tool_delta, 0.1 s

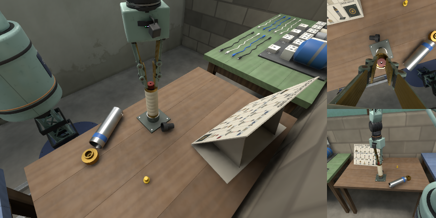R -51 349 461, 0 100 0, -96 0 -27, 26. Camera 584, 0 74 67, 100 0 0

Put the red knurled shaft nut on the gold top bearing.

R500500501500500541491
